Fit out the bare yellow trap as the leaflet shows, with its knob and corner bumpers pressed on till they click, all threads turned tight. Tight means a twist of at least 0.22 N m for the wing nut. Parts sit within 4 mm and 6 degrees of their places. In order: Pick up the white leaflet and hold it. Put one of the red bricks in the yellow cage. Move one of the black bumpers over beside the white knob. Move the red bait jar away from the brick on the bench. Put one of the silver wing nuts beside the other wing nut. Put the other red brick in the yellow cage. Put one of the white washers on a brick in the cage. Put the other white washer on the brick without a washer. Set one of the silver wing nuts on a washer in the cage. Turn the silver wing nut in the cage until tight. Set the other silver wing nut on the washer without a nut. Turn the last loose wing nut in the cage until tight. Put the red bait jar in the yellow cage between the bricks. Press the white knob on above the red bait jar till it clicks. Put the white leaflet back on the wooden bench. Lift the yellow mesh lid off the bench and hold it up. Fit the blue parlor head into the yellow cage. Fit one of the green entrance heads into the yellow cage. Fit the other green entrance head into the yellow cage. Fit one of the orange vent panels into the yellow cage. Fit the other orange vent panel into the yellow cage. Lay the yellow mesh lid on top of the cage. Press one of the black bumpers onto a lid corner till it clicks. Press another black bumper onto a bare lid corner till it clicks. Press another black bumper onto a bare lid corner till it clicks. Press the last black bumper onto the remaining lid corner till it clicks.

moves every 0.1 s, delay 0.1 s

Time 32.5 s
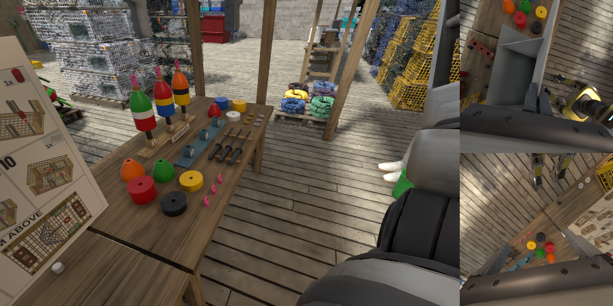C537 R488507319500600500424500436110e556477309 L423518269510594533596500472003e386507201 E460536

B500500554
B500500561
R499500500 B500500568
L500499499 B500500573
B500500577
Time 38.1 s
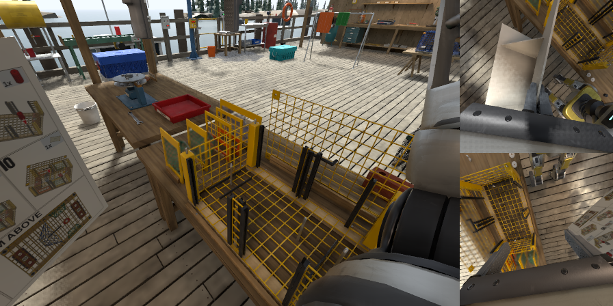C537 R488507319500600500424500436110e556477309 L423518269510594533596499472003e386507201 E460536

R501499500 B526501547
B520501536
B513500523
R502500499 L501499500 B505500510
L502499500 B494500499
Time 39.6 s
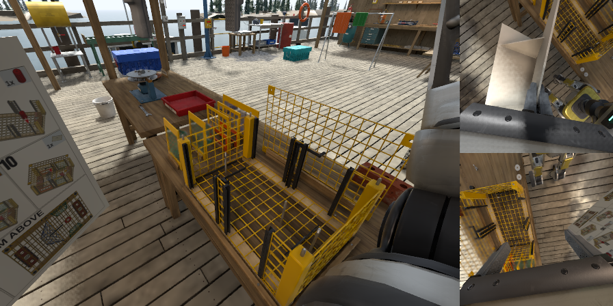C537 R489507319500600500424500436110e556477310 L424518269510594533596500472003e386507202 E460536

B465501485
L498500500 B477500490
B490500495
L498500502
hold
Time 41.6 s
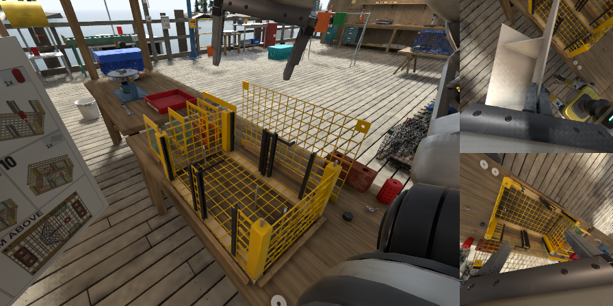C537 R511524341487594532404480518110e582506319 L423518269510594533596499472003e386507201 E460536

R552530532513539513500
R554530528513537513500
R556530525512535512500
R558531522511534512500e523551467
R559531519510533512500e523540459
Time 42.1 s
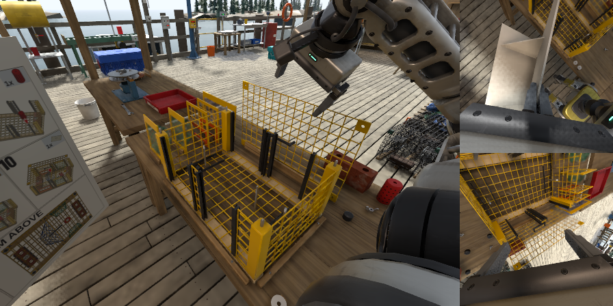C537 R539540358497580560445449566110e598539313 L423518269510594533596499472003e386507201 E460536

R560531514509532511500e523528452
R560530511509532511500e519523452
R561531507508531512500e512524454
R561532503508530513480e506527457
R561532499507530514500e501527460
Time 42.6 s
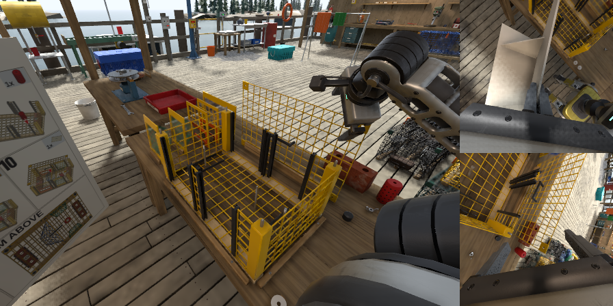C537 R571557365520571568503431572110e608556288 L423518269510594533596500472003e386508201 E460536

R560533495506530514483e497525465
R559533491505530515500e498515466
R558534487505531516500e502503467
R557533483504532516500e506491468
R556533480504532517500e506485472
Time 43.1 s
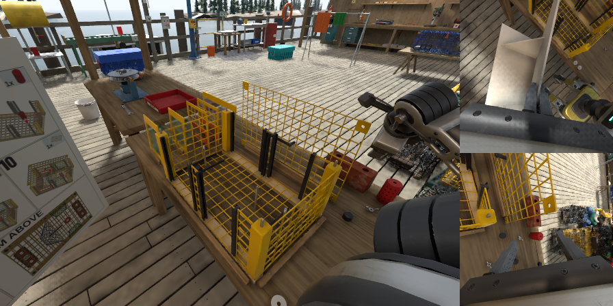C537 R604575362537572559558433546078e608565268 L423518269510594533596499472003e386507201 E460536

R554533478504533518500e505485477
R553534475504534519500e503488482
R552534473503536519500e501494488
R551533470503537519500e497506494
R548534468503538519500e494515498
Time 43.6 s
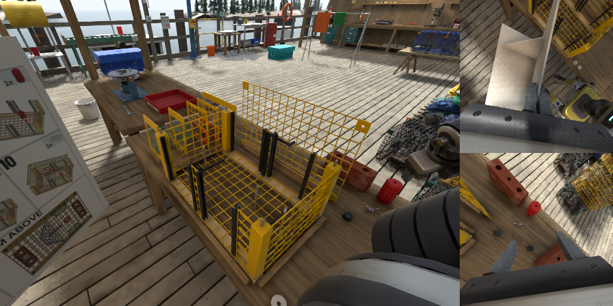C537 R634594349542583538590458493078e610559257 L423518269510594533596499472003e386507201 E460536

R546534466503538519500e494516502
R545533464503540517500e495514506
R544533463503541516500e496511510
R541531465502539514500e498506514
R536528468502535513500e500502518
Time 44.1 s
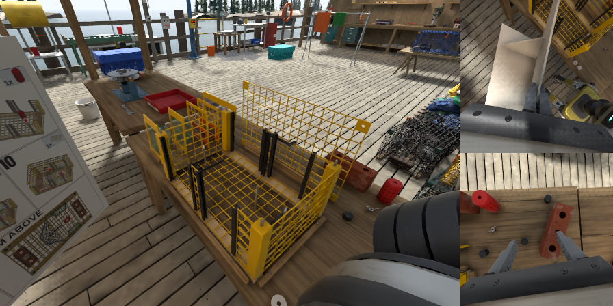C537 R661614328529595514564492423078e607567260 L423518269510594533596499472003e386507201 E460536

R528521476501527509500e501499518
R519514484501519506500
R510506492500510503500
hold
hold
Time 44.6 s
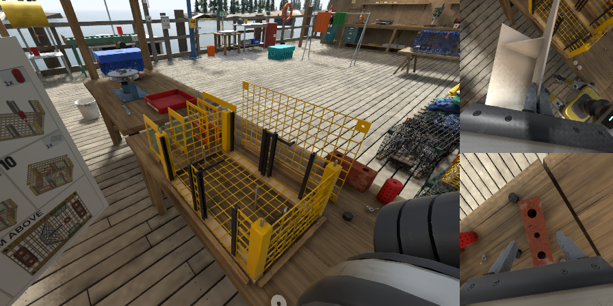C537 R672622319519598507531500405078e608566267 L423518269510594533596499472003e386507201 E460536

R500500501500499499500
R500500500
hold
hold
R499509500
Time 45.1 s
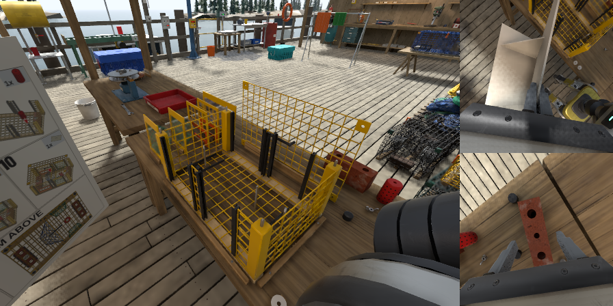C537 R672622319520598507532500405078e608566266 L423518269510594533596500472003e386507201 E460536

R498520500
R497528500
R497531501
R498528501
R500523501
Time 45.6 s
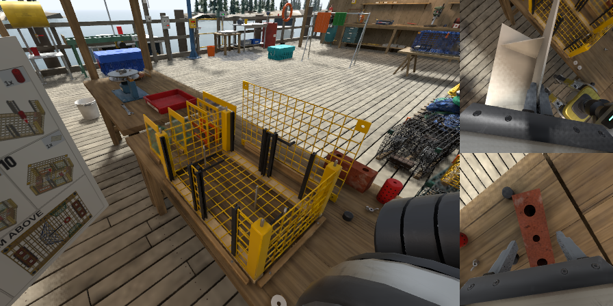C537 R671636319520598506532500405078e606570269 L423518269510594533596500472003e386507201 E460536

R502518501
R502515501
R501509500
hold
R500500500500499500500
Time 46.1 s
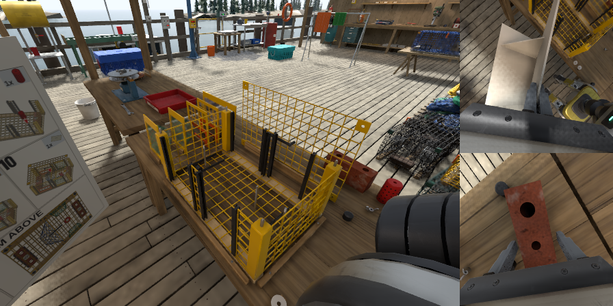C537 R671642319520598507532500405078e605572273 L423518269510594533596500472003e386507201 E460536

R500499500500499500460
R500499500500500500460
R500500500500500500460
R500500500500500500490
R500500500500500500490
R500500500500500500490
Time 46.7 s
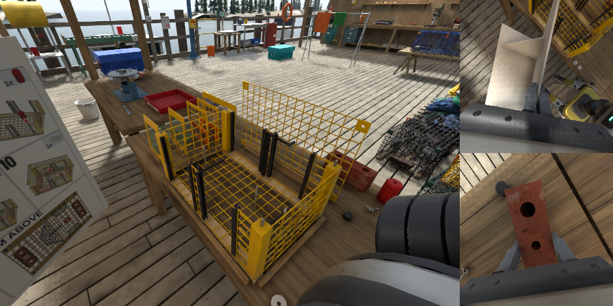C537 R671642319520598507533500405057e605571273 L423518269510594533596500472003e386507201 E460536

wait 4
R500488500
R500476500e502497489
R497462504501497499500e504495485
R492456508501493498500e504493482
R484454511500487497500
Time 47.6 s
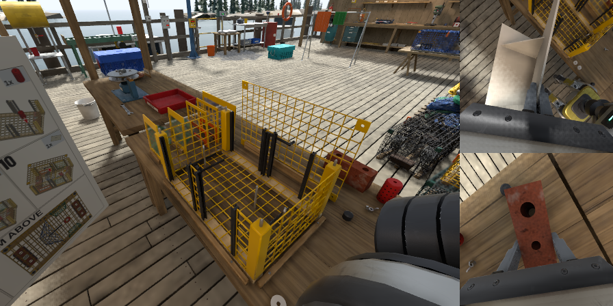C537 R669632320519598507537500407058e605570267 L423517269510594533596500472003e386507201 E460536

R479460513499483497500
R476465514499482498500
R475468513499482498500
R476467514499481498500e501496493
R476466514499481498500e502495496
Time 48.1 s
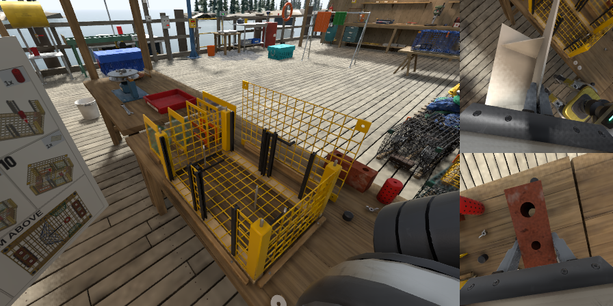C537 R657616326519598510565495424058e607567260 L423518269510594532596500472003e386507201 E460536

R476466514499482497500e504492497
R476467514499482497500e504490498
R475467513499482498500e504489500
R476467513499482498500e505488502
R475468512499481498500
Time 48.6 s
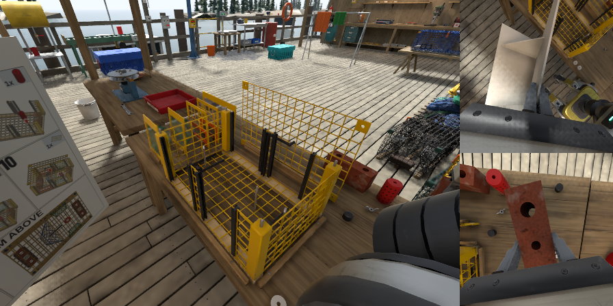C537 R645603333518597513585491448058e608564259 L423518269510594533596500472003e386507201 E460536

R475468511499481497500
R475467510499482497500
R475468509499482498500
R475469508499482498500
R475469507499482498500
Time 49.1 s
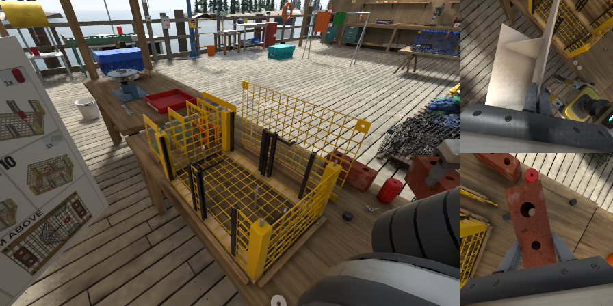C537 R631588339516597517598487484058e611556262 L423518269510594532596500472003e386507201 E460536

R474469507499482498500e505482505
R474468507499482498500e506475504
R474468507499482498500e505475506
R475468507499482498500e504475507
R475469507499483498500e503476509
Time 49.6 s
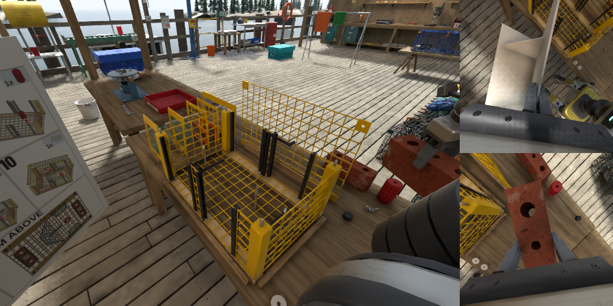C537 R617574343512598518597485519058e614544265 L423518269510594533596500472003e386507201 E460536

R475470506499483498500e502476509
R475472506499482498500e502474509
R475475506499482498500e500477508
R474480505499482498500e499481510
R475484504499482499500e499487509
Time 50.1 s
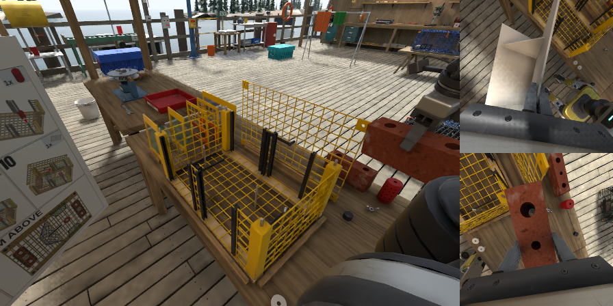C537 R603563347508598518584483551058e614532270 L423517269510594532596500472003e386507201 E460536

R475490503498482500500e499487507
R477492503498484500500e498487509
R485494501499490499500
hold
hold
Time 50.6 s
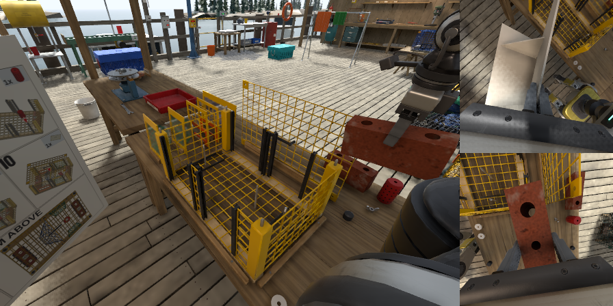C537 R594562349504599516570486570058e614528274 L423517269510594532596499472003e386507201 E460536

R501493498
hold
hold
R499493498
hold
R499493498
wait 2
R489494500499492499500
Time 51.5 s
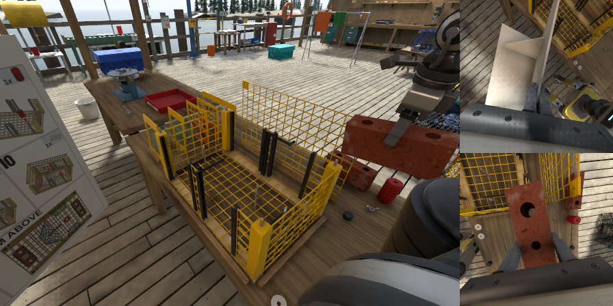C537 R594561349504599517570485570058e614528274 L423517269510594532596500472003e386507201 E460536

R479494501498485499500
R473495502497482500500
R474496501497482501500
R475498500497482501500
R476499499498482501500
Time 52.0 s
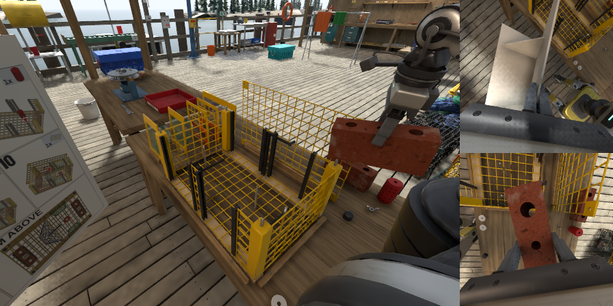C537 R583562350499599512548490587058e613528281 L423517269510594532596500472003e386507201 E460536

R476499499497482501500
R476499499497482501500
R477500498497482501500e496505516
R477501498497482502500
R477500499497483502500
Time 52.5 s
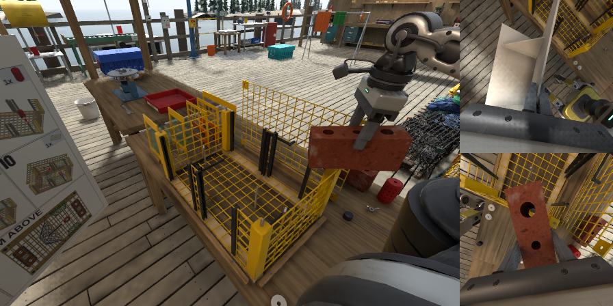C537 R572565350494600505519496598058e611529287 L423517269510594532596500472003e386507201 E460536

R477500498497483502500
R477500498496482502500
R477500498496482501500
R477501498497483501500
R477501498497483502500
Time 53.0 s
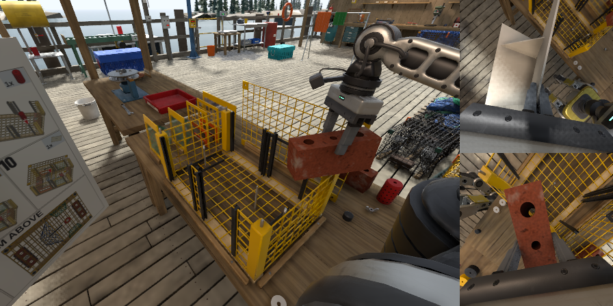C537 R559569350490599495485503599058e608530296 L423518269510594532596500472003e386508201 E460536

R478502498497482502500
R479503498497482502500
R479504497497483503500
R479507497497483503500
R481519497497484502500
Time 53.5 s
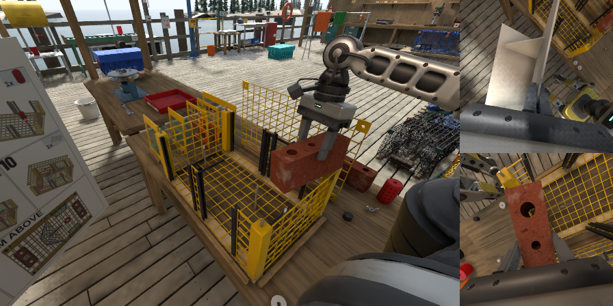C537 R546574349489598485450507586058e602531306 L423518269510594532596500472003e386507201 E460536

R485532497497487502500
R492540498498493501500
R498541499
R500533499
R501521499500500500500
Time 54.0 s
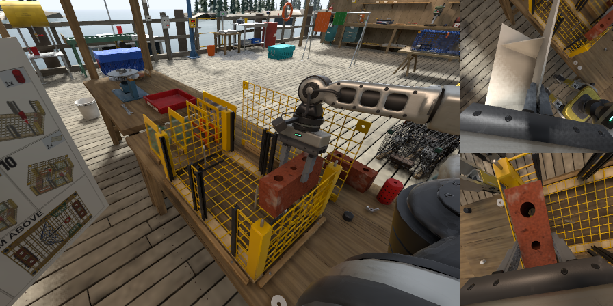C537 R541596348490598481437509577058e599533310 L423518269510594532596500472003e386507201 E460536

R501507499
hold
R500493500
hold
hold
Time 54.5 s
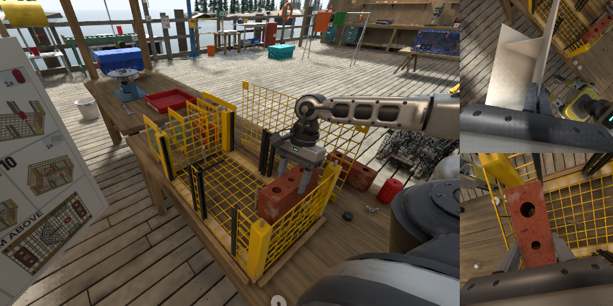C537 R541601348490598481436508577057e599533311 L423518269510594532596500472003e386507201 E460536

hold
hold
R499502499499499500500
R498510499
R499513499
R500511499
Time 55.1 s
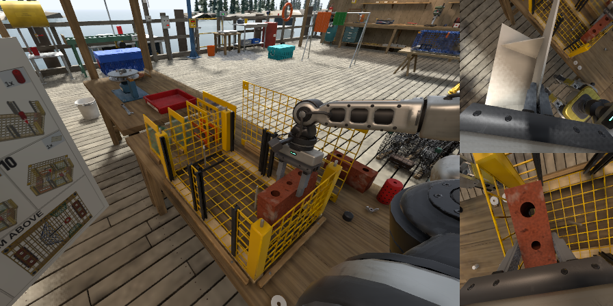C537 R540607348490597480436509576057e598534312 L423518269510594532596499472003e386507201 E460536

R500514499
R500518499
R501521500
R501522499
R501521498
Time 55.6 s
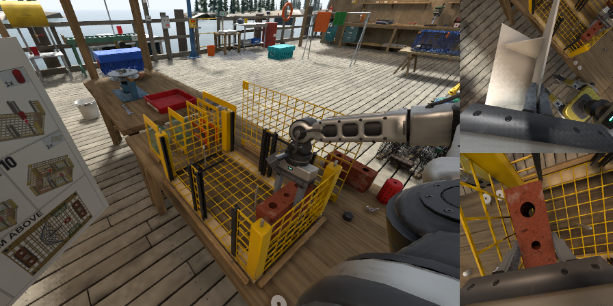C537 R541618348489597480436509576057e596535314 L423518269510594532596499472003e386507201 E460536

R500518498
R501516499500500500500
R501513499501500501500
R501507499502500502500
R500501500503500503500
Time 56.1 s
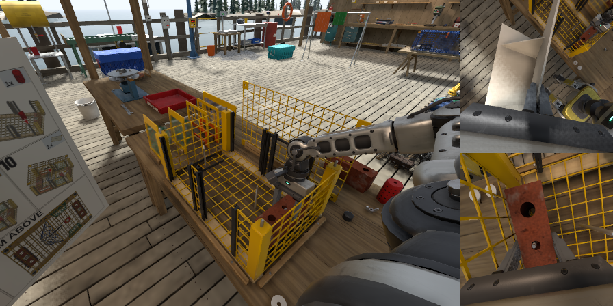C537 R541631347488598481436507576057e593538317 L423518269510594532596500472003e386507201 E460536

R499498500
R500500499
R500502499
R500504500
R500504500
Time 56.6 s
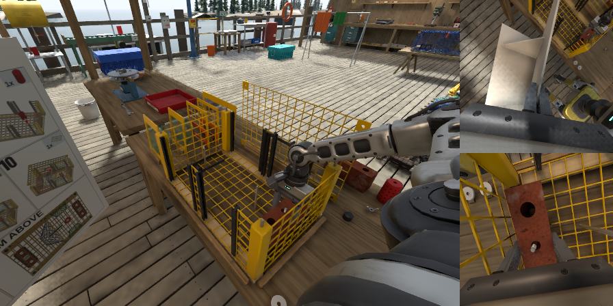C537 R541635347487598483435505576057e592539317 L423518269510594532596500472003e386507201 E460536

R500508499501500501514
hold
hold
R501502499
R501501499
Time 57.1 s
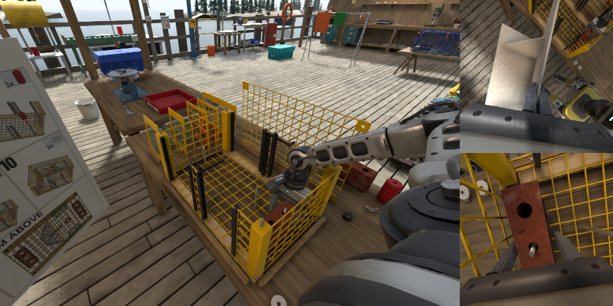C537 R541637348486598484435504576071e592540318 L423518269510594533596500472003e386508201 E460536

R501500499499500499500
R500498500498500498500
hold
hold
hold
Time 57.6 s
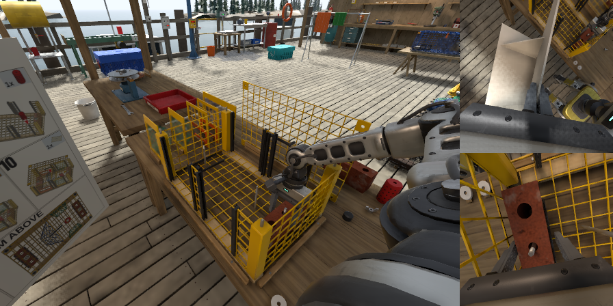C537 R541637348488598482435506576071e591541319 L423518269510594533596499472003e386508201 E460536

hold
hold
R501501501
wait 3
R500487500
R500472501
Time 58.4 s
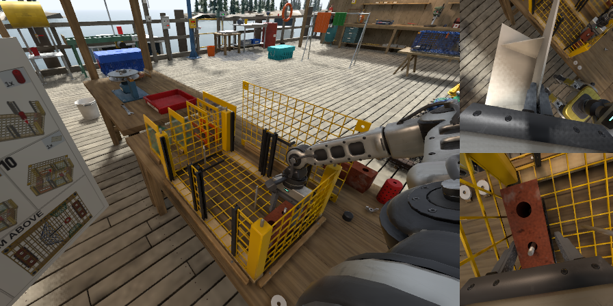C537 R541635348488598482435506576071e592540318 L423518269510594533596499472003e386508201 E460536

R497459505
R493450508
R494443507
R499439503500502499500
R513440500501509499500e517491481
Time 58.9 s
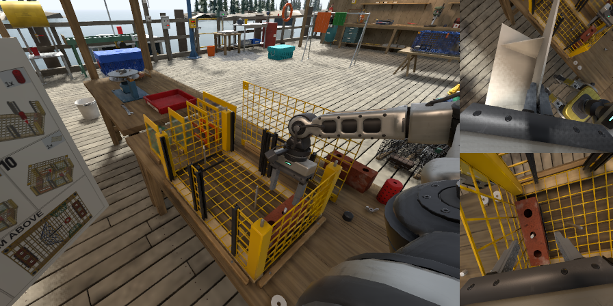C537 R539607351488598482436506577071e597534313 L423518269510594533596499472003e386508201 E460536

R528447499503518498500e523491470
R545461498504529497500e526491460
R557475498506537496497e525487453
R563484498507541496500e522487449
R564487498508542496492e518487447
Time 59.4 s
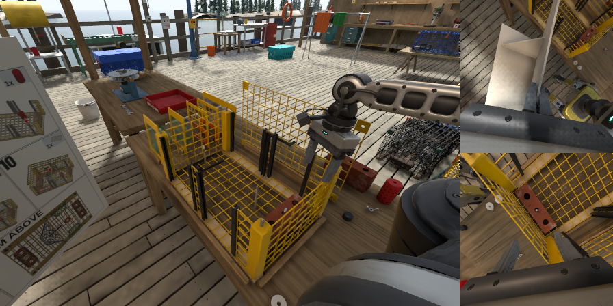C537 R564588350488599499487500599068e610528291 L423518269510594533596499472003e386507201 E460536

R565490498508542497500e513490450
R566492498508542498494e508493456
R567493498509542498500e505495459
R567494497509542498496e502495465
R567494497510542499500e500496471
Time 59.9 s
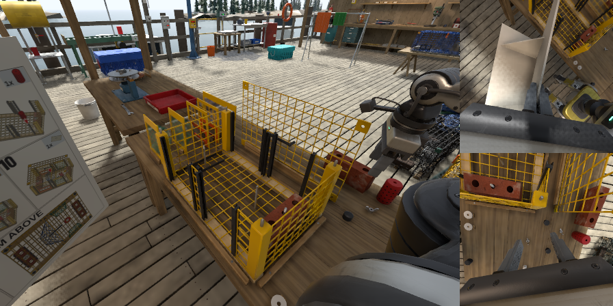C537 R596584349498598518555485582052e614525271 L423518269510594533596499472003e386508201 E460536

R568494497511542499500e500500474
R568493497512542499500e499500480
R568493497513541500500e499501485
R568493496513540500500e500505491
R568493496514540500500
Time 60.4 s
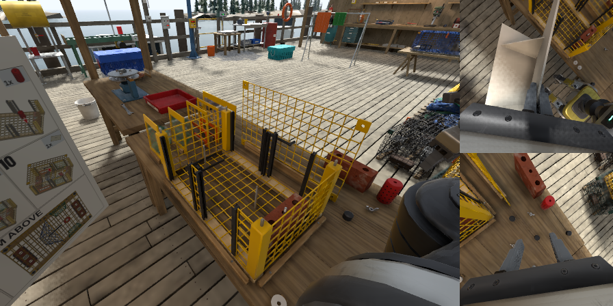C537 R637580347522592533596474507052e614525257 L423518269510594533596499472003e386507201 E460536

R568493495515540500500
R568493495516540500500
R567493496517539500500
R567493496518537499500e502512514
R563493495517535499500
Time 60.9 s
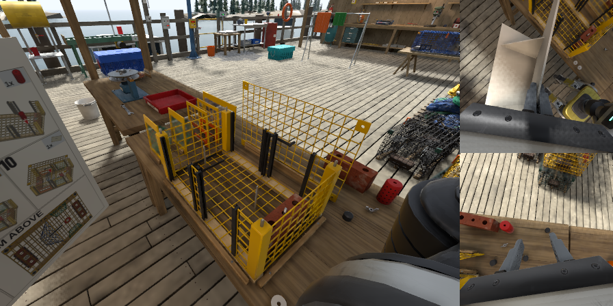C537 R670577344545583535578483440052e614527259 L423518269510594533596499472003e386508201 E460536

R557494495515532499500
R543495498512524498500
R529496499508516498500
R514498500504509499500
R504499501
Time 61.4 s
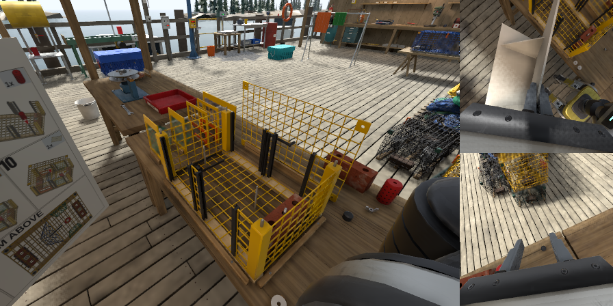C537 R694574342561575528542499409052e615531271 L423518269510594533596499472003e386508201 E460536

hold
hold
hold
R500502500e500504499 L500501500e500502500
R500506500e500508499 L500505500e500506500
R500511500e500512499 L500510500e500511500
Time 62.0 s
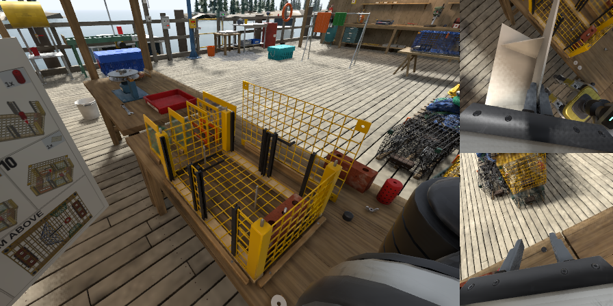C537 R694574342561574528542499409052e615531271 L423518269510594533596500472003e386507201 E460536

R500516500e500516499 L500514500e501515500
R500519500e500519499 L500518500e501519500
R500522500e500522499 L500522500e500522500
R500526500e500523500 L500525500e499523499
R500527500e500523500 L500525499e499523499
